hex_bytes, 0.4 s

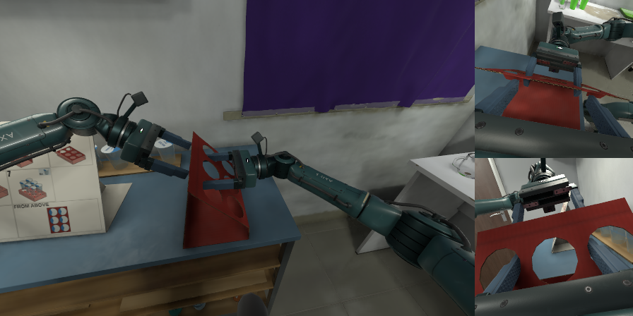R -79 303 364, -99 -4 -15, -15 0 99, 101. L -129 256 357, 83 55 13, 15 0 -99, 110. Base. Camera 1208, 0 59 81, 100 0 0

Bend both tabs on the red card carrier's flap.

8008008008008008002C286F7FA82B7F2753810000800800800
